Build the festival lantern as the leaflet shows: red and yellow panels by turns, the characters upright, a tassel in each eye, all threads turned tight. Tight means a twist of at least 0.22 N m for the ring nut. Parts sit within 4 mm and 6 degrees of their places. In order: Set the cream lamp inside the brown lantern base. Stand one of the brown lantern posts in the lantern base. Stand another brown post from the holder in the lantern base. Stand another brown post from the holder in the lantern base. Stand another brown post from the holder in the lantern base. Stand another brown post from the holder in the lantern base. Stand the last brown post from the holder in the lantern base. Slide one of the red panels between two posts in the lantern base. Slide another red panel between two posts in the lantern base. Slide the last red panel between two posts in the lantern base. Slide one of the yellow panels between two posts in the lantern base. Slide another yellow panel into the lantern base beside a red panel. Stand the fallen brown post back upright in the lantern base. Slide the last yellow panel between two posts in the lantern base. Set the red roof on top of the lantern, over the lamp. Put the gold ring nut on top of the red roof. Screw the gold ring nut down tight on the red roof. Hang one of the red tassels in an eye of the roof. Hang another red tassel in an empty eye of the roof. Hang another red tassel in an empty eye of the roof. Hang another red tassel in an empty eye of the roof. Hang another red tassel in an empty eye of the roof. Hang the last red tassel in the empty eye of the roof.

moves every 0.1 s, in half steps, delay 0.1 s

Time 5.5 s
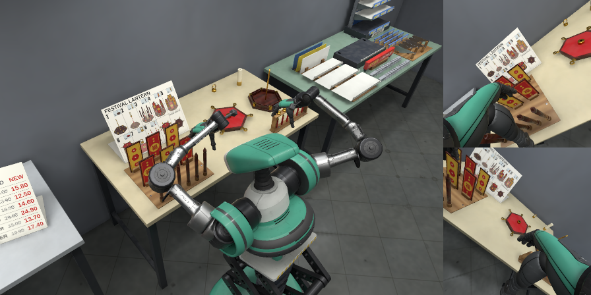C544 R583764573500600501430500572096t515488623i521606624m504606625r487607622l472604602e660746504 L491770535500600499570500429096t515512623i521394624m504394625r487393622l472396602e455737452

hold
R501492498 L501492498e499506504
R502478497502500501500e508488503 L502476497502500501500e500512510
R502460497e511472506 L502458497e504508511
R504448495e510460510 L502448497e509500512
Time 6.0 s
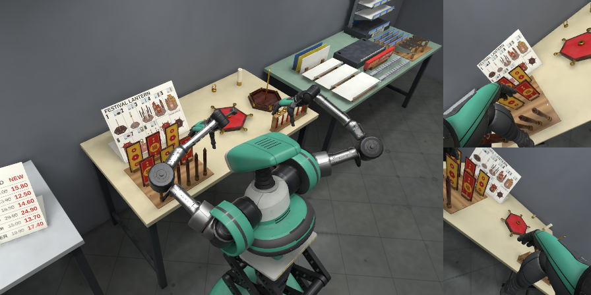C544 R583761573500600501430499572096t515488623i521606624m504606625r487607622l472604602e660745504 L491766535499600500570501429096t515512623i521394624m504394625r487393622l472396602e455739453

R504444498e509454512 L500446497e514496511
R500454500e510456510 L498454499e513490506
R497460500e509454507 L499460502e513484503
R497462500e508454506 L499464502e514484501
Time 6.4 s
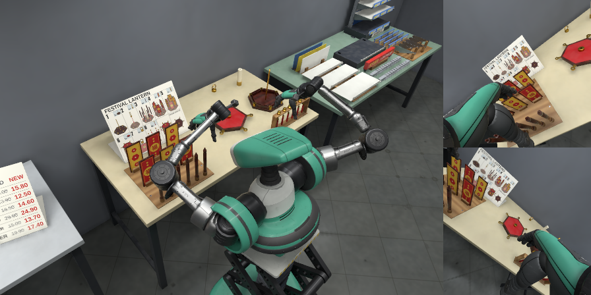C544 R584750573500600501430499572096t515488623i521606624m504606625r487607622l472604602e662736506 L492755535499600500570500428096t515512623i521394624m504394625r487393622l472396602e457738455

R499460502e508454506 L497464500e515488504
R499462502e505454507 L497466500e516494505
R499472502e508454503 L499474502e516500505
R496488502498500499500e506466502 L498490503498500499500e515514507
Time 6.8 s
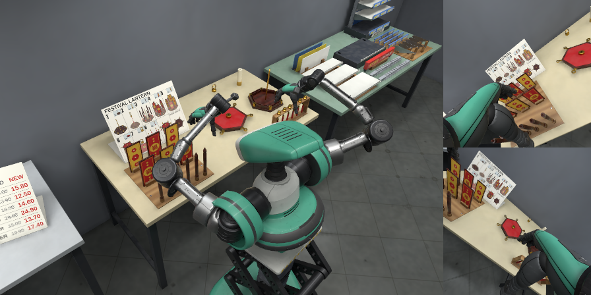C544 R584742573500600501430499572096t515488623i521606624m504606625r487607622l472604602e664726508 L491747535499600500570501428096t515512623i521394624m504394625r487393622l472396602e460735455

L499500502e509518507
L497506500
hold
hold
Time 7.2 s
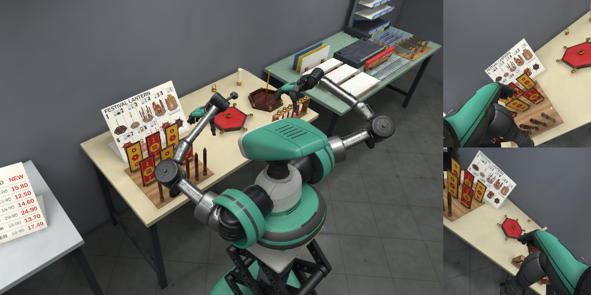C544 R583742573500600500430500572096t515488623i521606624m504606625r487607622l472604602e664722508 L491748536500600499570499428096t515512623i521394624m504394625r487393622l472396602e462738456

hold
hold
Ri501500500r500487501l500497502
Ri502500500m501500500r500460494l502476507
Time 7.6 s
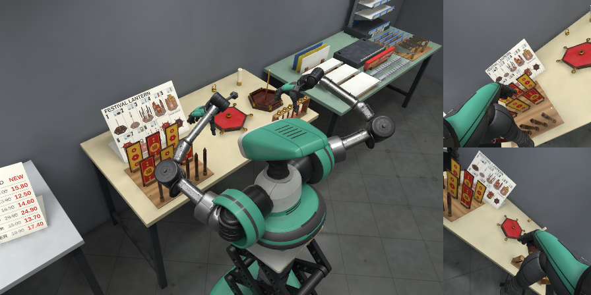C544 R583741573500600501430500572096t515488623i521606624m504606625r487606622l472604602e664722508 L491747535500600499570500428096t515512623i521394624m504394625r487393622l472396602e462737456

Ri502500500m502500500r502440468l506444494
Rm502500500r503451451l507440465
Rr503478455l504465454
Rl501493468
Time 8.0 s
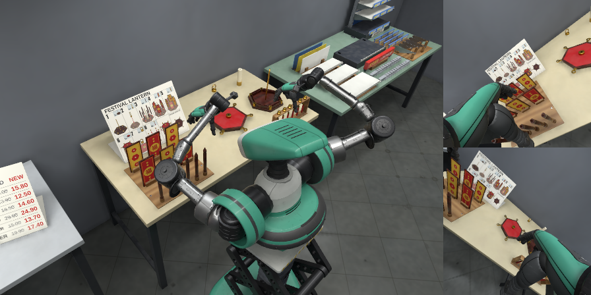C544 R583741573500600501430500572096t515488623i523606624m506606625r490541582l479539583e664722508 L491747535500600499570500428096t515512623i521394624m504394625r487393622l472396602e462737456

Rl500501487
R502500501t500501500i500497501m500499500r500500497l501501495
R513508513500504500500t500506501i500490501m500493500 L485500483500498500500e486492482
R531520529500512500500t500511501i500486501m500488500 L464500462500494500500e466480453
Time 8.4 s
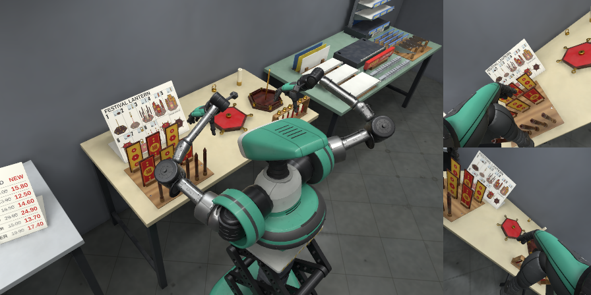C544 R583741573500600500430500572096t515488623i523605625m506606625r490540567l479539561e664722508 L491747535500600499570500428096t515512623i521394624m504394625r487393622l472396602e462737456

R545530543500520500500t500515501i501488500m500488500 L442498441500492500500e451468426
R555538553500524500500t500513500i501489500m500488500 L429500429500492500500e447462405
R561542558502524501500t500512500i500489500m500488500 L424500422500492500500e453458392
R563544559502526501500t500511500i500490500m500488500 L425500423500490500500e465462393
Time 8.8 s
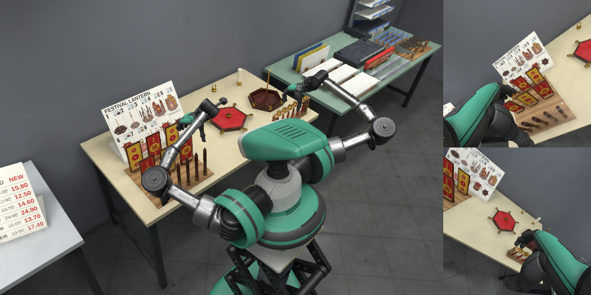C544 R592748582500600500440500580071t515504624i524588626m506592625r490540566l479539560e665721505 L480748525500600500573500432096t515512623i521394624m504394625r487393622l472396602e453732442

R564544561501526498500t500506500i500496500m500495500 L425500423500490500500e472486399
R563544562501526498500t500504500i500497500m500495500 L425500423500490500500e479504407
R562542564501526498500t500499500m500499500 L424502422498490499500
R561544561500526500500t500507499i500495499m500495499r500500499l500500498 L423502424497490500500
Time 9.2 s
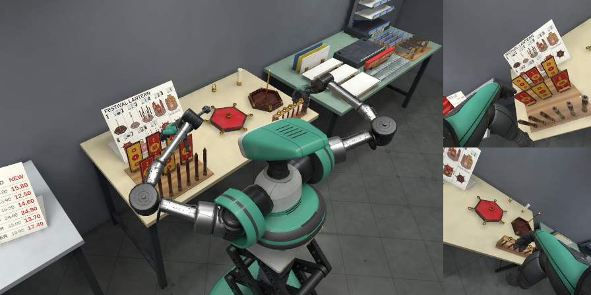C544 R607758596500600500458500591051t515514624i524579626m506580625r490540566l479539560e665720504 L462748507500600500578500438096t515512623i521394624m504394625r487393622l472396602e446728420

R555538553500522500500t500502500i500500499m500498500r499500500l500500499 L423500424499492502500
R545530543501518498500i500501500m500499500 L425500423500492500500
R527518527503512500500r500500501l500500501 L425502423500490500500
L424502422499490502500e513510419
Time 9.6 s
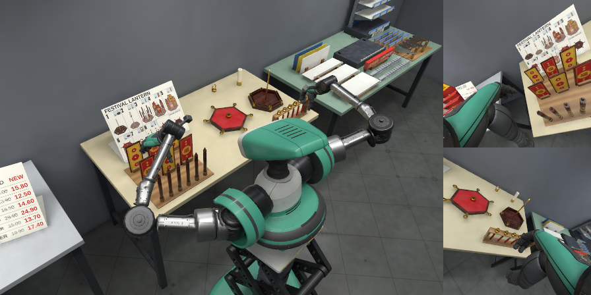C544 R618766606500600500472500596047t515516624i524578625m506578625r490540566l479539559e664720507 L445748491500600500582500443096t515512623i521394624m504394625r487393622l472396602e445732401

R502500501 L424502422499490502500e518508422
L424500422500490500500e521508428
R500498500 L424500425500490500500
L425502423500490500500
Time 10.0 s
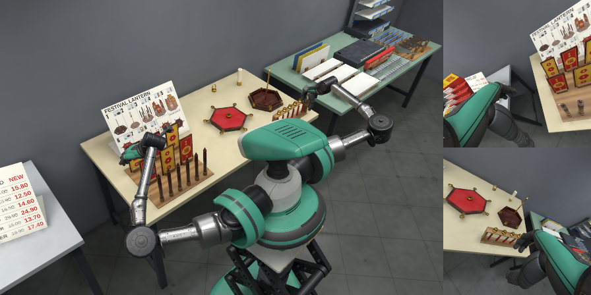C544 R619766607500600501473499596048t515515624i524578625m506578625r490540566l479539560e664720507 L429749475500600500586500449096t515512623i521394624m504394625r487393622l472396602e449734385

L425502423500490500500
L423500424499490502500
L423500424499490502500
L425502423500492500500
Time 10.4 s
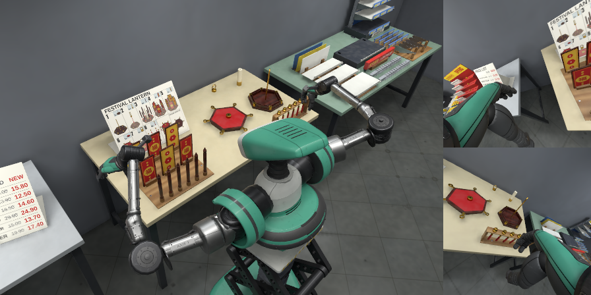C544 R619766607500600501472499596048t515515624i524578625m506578625r490540566l479539560e664720507 L412749459500600500590500455096t515512623i521394624m504394625r487393622l472396602e454736373

L425502423500492500500
L425500423500490500500
L424500425499490502500
L424502425499490502500
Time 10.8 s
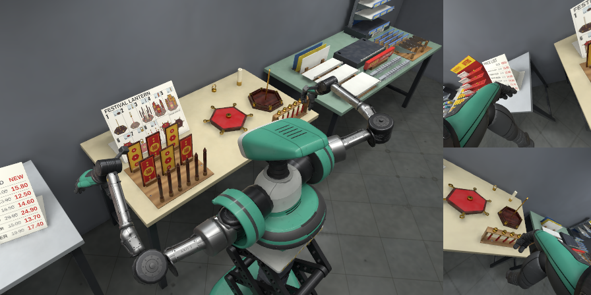C544 R619766607500600501472499596048t515515624i524578625m506578625r490540566l479539560e664720507 L396750443501600500592499461096t515512623i521394624m504394625r487393622l472396602e458737366

L432502431500490503500
L445500444502492501500
L466500466
L487500487
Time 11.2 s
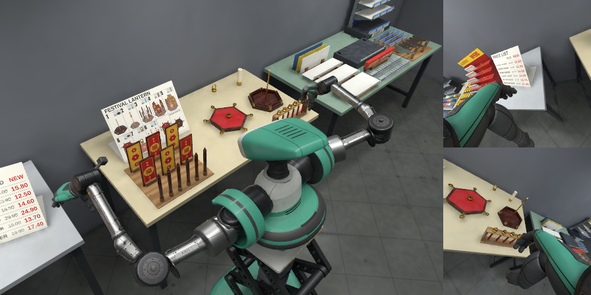C544 R619766607500600501472499596048t515515624i524578625m506578625r490540566l479539560e664720507 L383750430500600501594500467096t515512623i521394624m504394625r487393622l472396602e459737365

hold
L502498501
hold
hold
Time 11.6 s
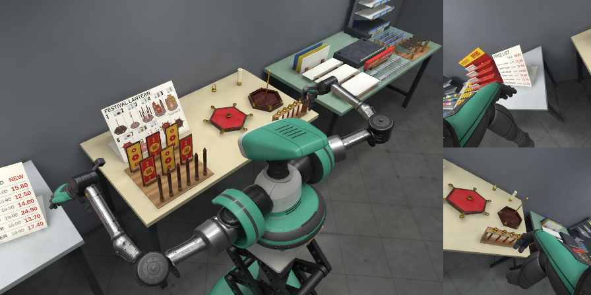C544 R619766607500600501472499596048t515515624i524578625m506578625r490540566l479539560e664720507 L382750429500600500594500467096t515512623i521394624m504394625r487393622l472396602e459737365

hold
L500498500
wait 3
B500499501
B501495505
B501487512
B502478520
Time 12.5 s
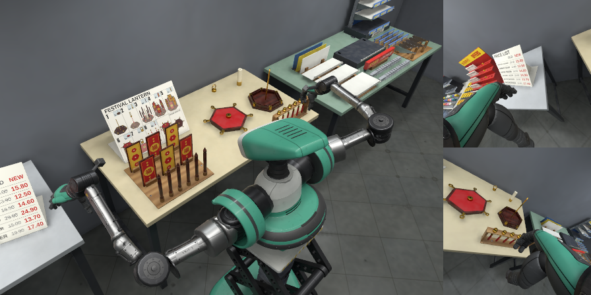C544 R618766608500600501472499596048t515515624i524578625m506578625r490540566l479539560e664720508 L382750429500600501595500467096t515512623i521394624m504394625r487393622l472396602e460737365

B503470528
L506494505 B505463535
B506457541
B507451547
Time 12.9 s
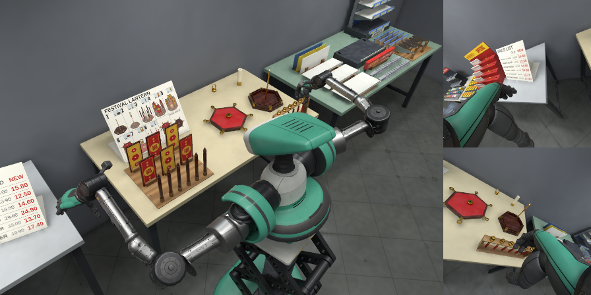C544 R612766620500600501465499594048t515515624i524578625m506578625r490540566l479539560e666720525 L391750424500600501597500475096t515512623i521394624m504394625r487393622l472396602e473737366

B508446552
B509442556
B509438558
B509436561
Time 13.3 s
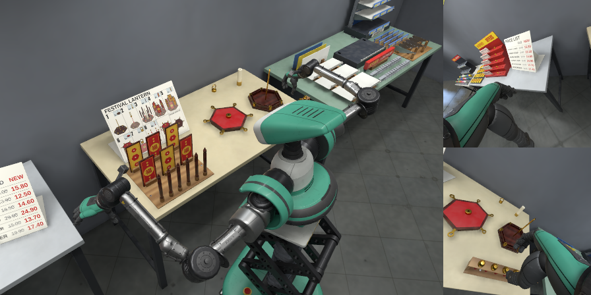C544 R598766643500600501451499587048t515515624i524578625m506578625r490540566l479539560e664720557 L408750416500600501599500489096t515512623i521394624m504394625r487393622l472396602e498737371

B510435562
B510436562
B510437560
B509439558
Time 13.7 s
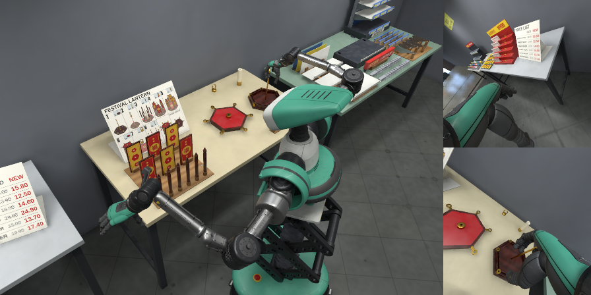C544 R576766669500600501436499577048t515515624i524578625m506578625r490540566l479539560e657720595 L430750411499600500600501508096t515512623i521394624m504394625r487393622l472396602e527737382

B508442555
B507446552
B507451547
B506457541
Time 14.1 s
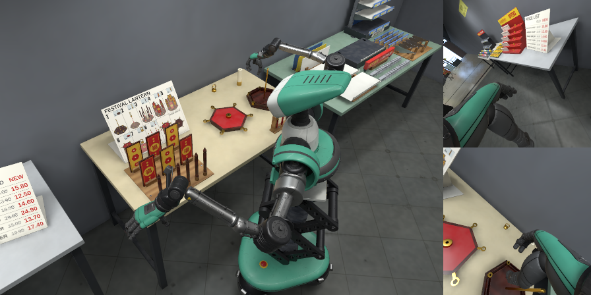C544 R552767688500600500424499566048t515515624i524578625m506578625r490540566l479539560e644720628 L451749409499600500597500524096t515512623i521394624m504394625r487393622l472396602e551737397

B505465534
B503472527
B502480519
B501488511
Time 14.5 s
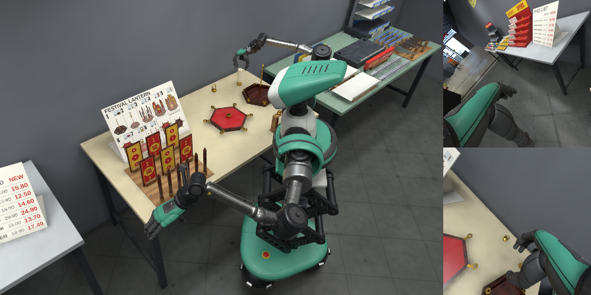C544 R535767697500600500418500557048t515515624i524578625m506578625r490540566l479539560e633720648 L464750410500600500594500534096t515512623i521394624m504394625r487393622l472396602e565737408

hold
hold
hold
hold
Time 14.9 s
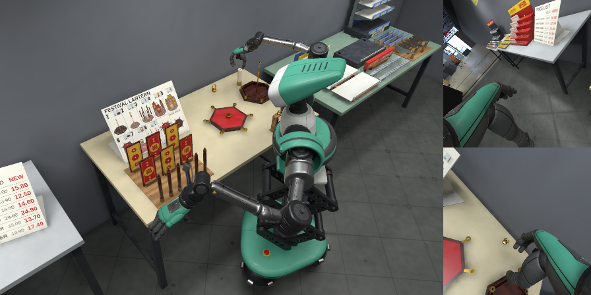C544 R532766699500600500417499556048t515515624i524578625m506578625r490540566l479539560e631720652 L466750410500600500593500536096t515512623i521394624m504394625r487393622l472396602e567737410

hold
R504514531500508500500
R505526558500516500500
R507538579500522500500
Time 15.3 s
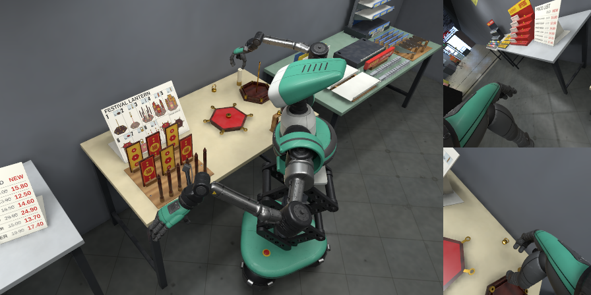C544 R532766699499600501417499556048t515515624i524578625m506578625r490540566l479539560e631720652 L466750410500600500593500536096t515512623i521394624m504394625r487393622l472396602e567737410

R508540590500526500500
R511544595500528500500
R510544597500530500500
R510546597501528498500
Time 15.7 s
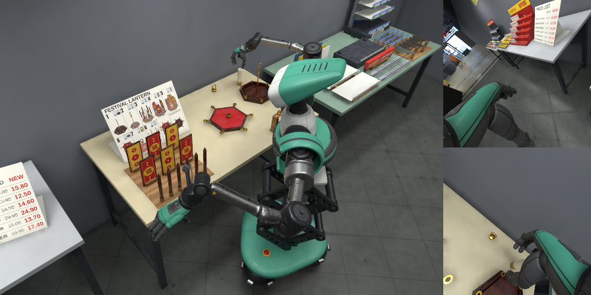C544 R535776719500600500429500571048t515515624i524578625m506578625r490540566l479539560e624722656 L466750410500600500593500536096t515512623i521394624m504394625r487393622l472396602e567737410

R509548596501528498500
R508554590502528501500
R508558580502528501500
R507556556503520500500
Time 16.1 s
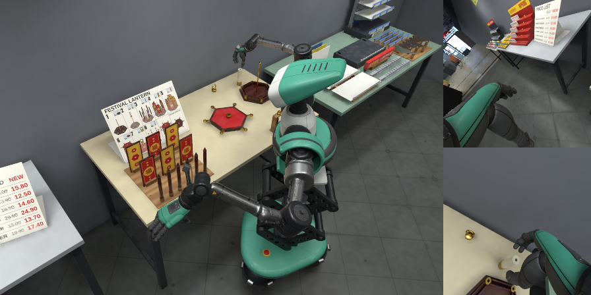C544 R537785736500600499443501582048t515515624i524578625m506578625r490540566l479539560e613728662 L466750410500600500593500536096t515512623i521394624m504394625r487393622l472396602e567737410

R502548530503510500500
R501532511
R502516501
R501506498
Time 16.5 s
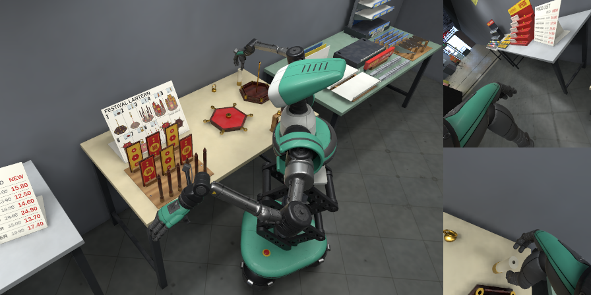C544 R538796746500600500453500588048t515515624i524578625m506578625r490540566l479539560e607732664 L466750410500600500593500536096t515512623i521394624m504394625r487393622l472396602e567737410

hold
R500500500
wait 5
R498498499
hold
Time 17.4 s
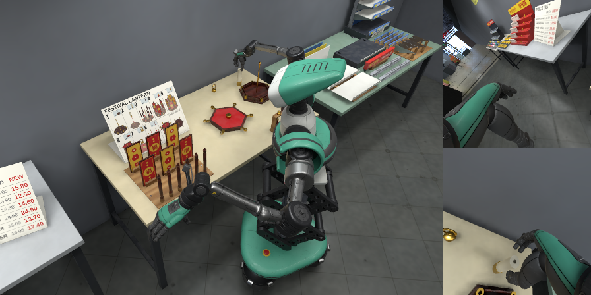C544 R538797746500600500453500588048t515515624i524578625m506578625r490540566l479539560e607732664 L466750410500600500593500536096t515512623i521394624m504394625r487393622l472396602e567737410

hold
hold
R509516512t500506500i500494500m500495500
R515532520t500512500i500489500m500489500
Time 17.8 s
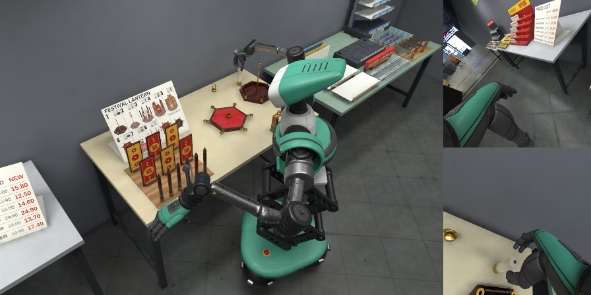C544 R538797746500600500453500588047t515516624i524578625m506578625r490540566l479539560e607732664 L466750410500600500593500536096t515512623i521394624m504394625r487393622l472396602e567737410

R512544517t500512500i500488500m500488500
R505544507t500511500i500489500m500489500
R502528501t500504499i500498499m500498499r500500499l500500499
Rt501509497i499497499m500497498r500500497l500500498
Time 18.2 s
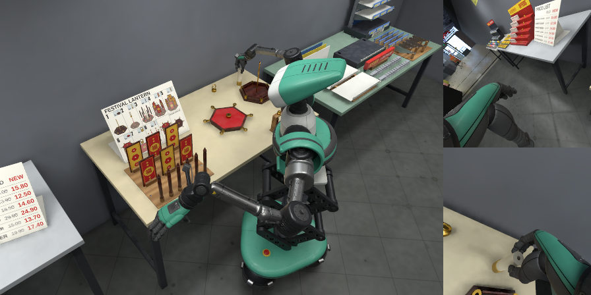C544 R540806749500600500453500588023t515527625i524564626m506566626r490540566l479539560e604735664 L466750410500600500593500536096t515512623i521394624m504394625r487393622l472396602e567737410

Rt501516495i499495498m500494497l501500497
R500502500r500500497
Ri499492498m500491497r500500497l501501497
Rt501514496r500500497
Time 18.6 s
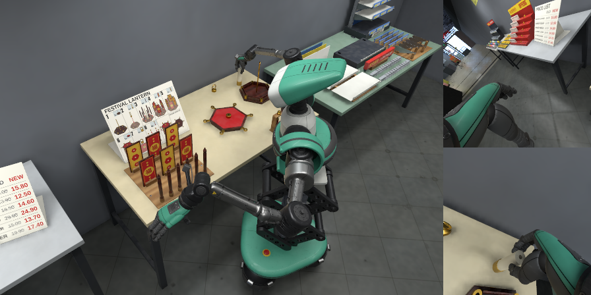C544 R540806749500600500453500588021t516529624i524565625m506566625r490540563l479539557e604735664 L466750410500600500593500536096t515512623i521394624m504394625r487393622l472396602e567737410

R500498500r500500497l500500498
R500482500r500500497l500500498
R500460500
R508438493500496500500r500501498l500501498
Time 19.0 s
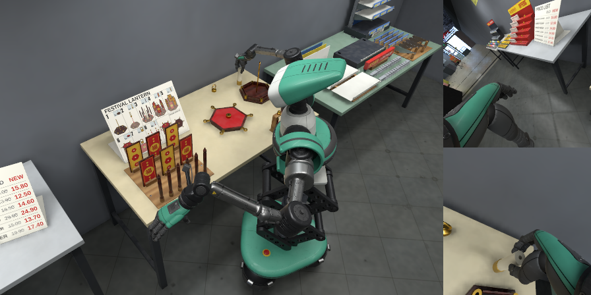C544 R540804749500600500453500588021t516529624i524564625m506566625r490540559l479540554e604735664 L466750410500600500593500536096t515512623i521394624m504394625r487393622l472396602e567737410

R515426484500490500500
R524410476500486500500
R529400469499484502500r499501499l500501499
R533398468499482502500e555474479
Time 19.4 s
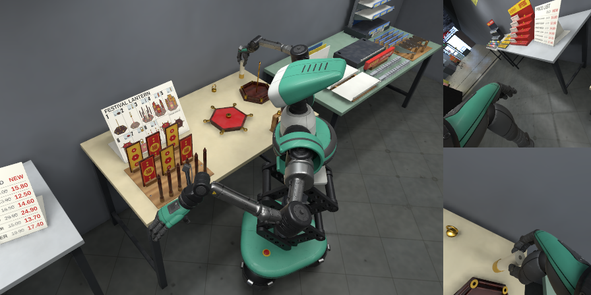C544 R542790746500600500448500585021t516529624i524564625m506566625r490540558l479541552e611729662 L466750410500600500593500536096t515512623i521394624m504394625r487393622l472396602e567737410

R536398464500482500500e552480480
R537398463498482499500r500501499l500500499e546478477
R537398463497482500500e541480477
R540402463497482500500
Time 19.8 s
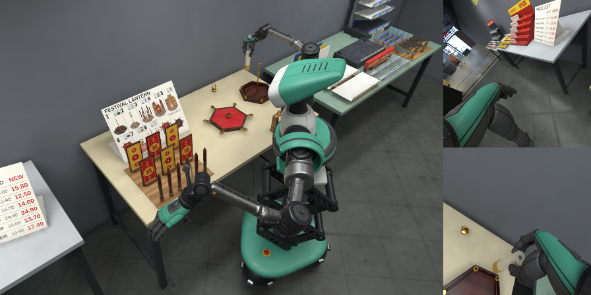C544 R550769739500600501438500578021t516529624i524564625m506566625r490541557l478542551e622724657 L466750410500600500593500536096t515512623i521394624m504394625r487393622l472396602e567737410

R544404461500482500500
R550412456500480500500
R556424452499482502500
R552454460497486500500
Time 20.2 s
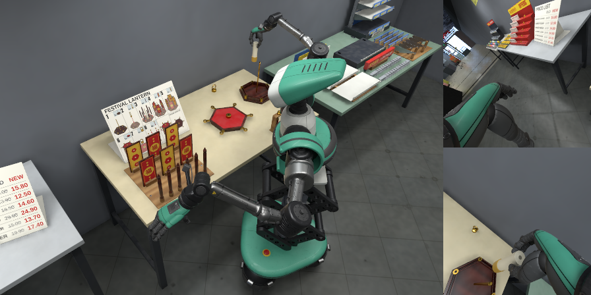C544 R559749730500600501428500569021t516529624i524564625m506566625r490542556l478542551e631720652 L466750410500600500593500536096t515512623i521394624m504394625r487393622l472396602e567737410

R542484469498490499500
R524504483498494499500
R509510495
hold
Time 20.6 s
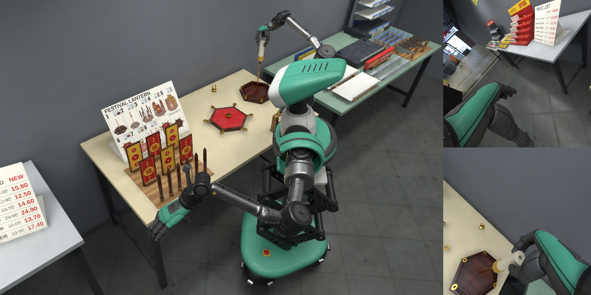C544 R568744723500600500423500564021t516529624i524564625m506566625r490542556l478542551e638721647 L466750410500600500593500536096t515512623i521394624m504394625r487393622l472396602e567737410

hold
hold
hold
hold
R498506496502500501500
